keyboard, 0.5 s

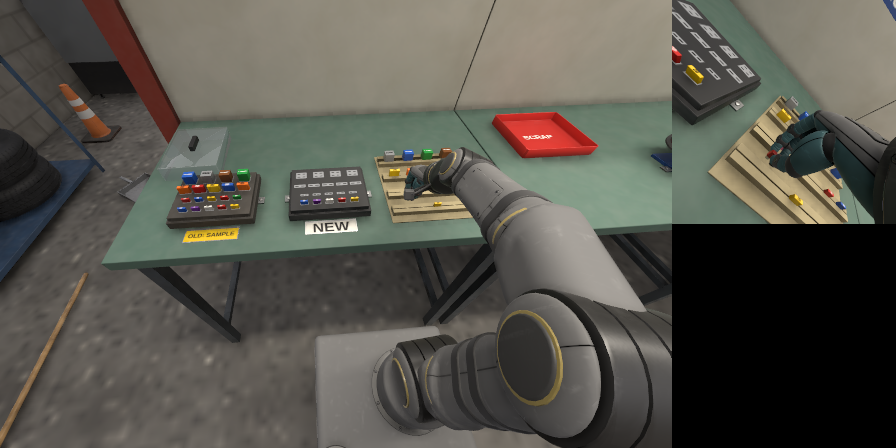R 190 445 447, -1 99 10, -8 -10 99, 1, tips 13 33 104, 20 47 105, 5 46 105. Base. Camera 505, 0 78 62, 100 0 0

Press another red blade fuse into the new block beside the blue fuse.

> a103 r16 w8 x1
